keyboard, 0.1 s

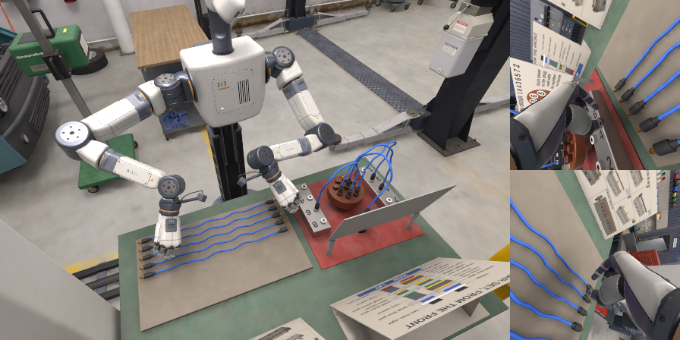R -318 817 414, -44 89 -16, 33 0 -94, 8, tips 15 30 125, 15 64 126, 6 43 74, -10 40 66, -22 39 59. L 101 818 583, 45 88 16, -33 0 94, 9, tips 15 -30 124, 15 -64 126, 7 -44 74, -10 -40 66, -21 -39 60. Base. Camera 902, -3 73 68, 100 4 0

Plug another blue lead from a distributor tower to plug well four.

R> a13 f5 s11 x1 L> a8 f5 s13
